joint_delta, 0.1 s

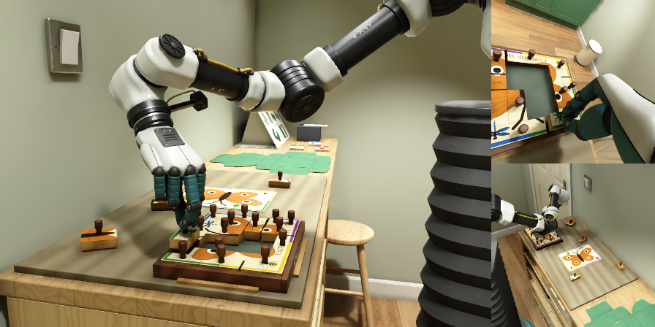R joints 25 44 74 79 -96 -76, 447 -431 79, 0 3 -100, 31 95 3, 2, tips 15 36 125, 24 52 126, 7 56 126, -10 43 56, -22 41 51. Torso joints 436. Base. Camera 902 -29 277, -82 -54 -19, -55 84 1

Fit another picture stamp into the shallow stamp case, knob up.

R498497498496504499498t502512496i499494498m500493497r500500500l501500500 B500500500
